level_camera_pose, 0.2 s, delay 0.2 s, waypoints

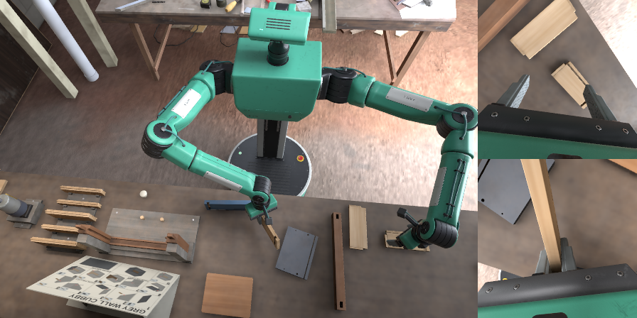R 29 1139 332, 4 97 -23, -90 -6 -43, 12. L 527 1099 257, -6 98 21, 84 -7 53, 89. Base. Camera 1269, -5 88 47, 100 5 0
R507785333504597477410494457012 L632775314494598521584493553089 B500500500

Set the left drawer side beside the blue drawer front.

R498784340500600497400500498000 L656788316498600505533496594089
